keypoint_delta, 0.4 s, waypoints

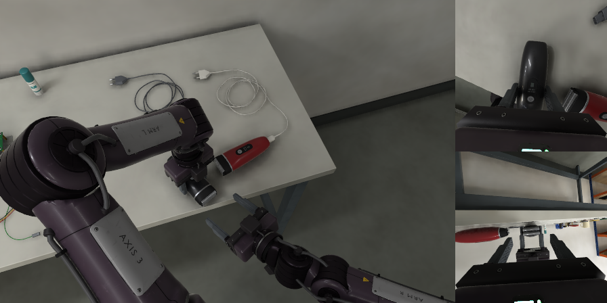R 2 789 288, -66 32 68, -72 -2 -70, 78. L -79 811 374, 1 100 -6, 74 3 67, 53. Camera 834, 1 87 50, 100 -1 0

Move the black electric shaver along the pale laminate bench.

R454521545 L500502500493500494507501507
